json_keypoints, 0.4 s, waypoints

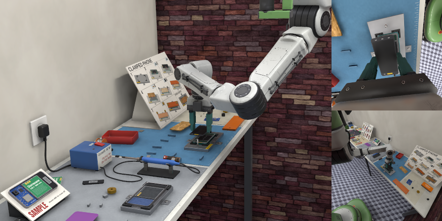R 717 18 880, 1 0 -100, -100 4 -1, 54. Base. Camera 195 1702 1448, 35 -90 -27, -93 -36 -4
{"arm": {"points": [715.3, 18.1, 1000.3, 754.0, 16.6, 880.8, 679.6, 19.7, 879.9]}, "base": [0.0, 0.0, 0.000]}

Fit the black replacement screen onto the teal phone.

{"arm": {"points": [702.9, 19.4, 1000.2, 739.4, 18.2, 880.4, 667.7, 21.0, 880.0]}}
